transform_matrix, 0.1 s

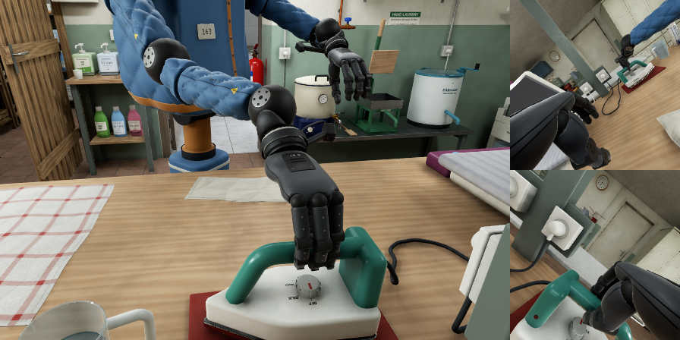R 722 -491 129, 26 -21 -94, 72 -61 34, 17, tips 17 21 124, 24 56 125, 6 54 125, -13 54 121. L 541 8 217, 26 -22 -94, -73 60 -34, 57, tips 17 -10 123, 27 -83 125, 6 -84 124, -16 -84 121. Camera 851 -808 399, -53 73 -42, 81 59 0
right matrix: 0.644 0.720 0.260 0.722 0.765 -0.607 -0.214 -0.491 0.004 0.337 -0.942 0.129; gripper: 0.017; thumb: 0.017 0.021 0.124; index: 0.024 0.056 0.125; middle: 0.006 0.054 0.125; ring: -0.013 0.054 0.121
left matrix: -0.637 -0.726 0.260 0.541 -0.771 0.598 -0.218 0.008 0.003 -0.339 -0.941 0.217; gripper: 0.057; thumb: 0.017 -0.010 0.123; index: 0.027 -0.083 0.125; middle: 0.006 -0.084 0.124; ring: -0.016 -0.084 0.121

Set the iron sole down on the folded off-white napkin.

right matrix: 0.644 0.718 0.265 0.717 0.765 -0.606 -0.217 -0.486 0.005 0.343 -0.939 0.165; gripper: 0.001; thumb: 0.020 0.058 0.111; index: 0.022 0.033 0.115; middle: 0.006 0.042 0.119; ring: -0.013 0.050 0.119
left matrix: -0.637 -0.726 0.261 0.540 -0.771 0.598 -0.219 0.008 0.003 -0.341 -0.940 0.218; index: 0.027 -0.084 0.125
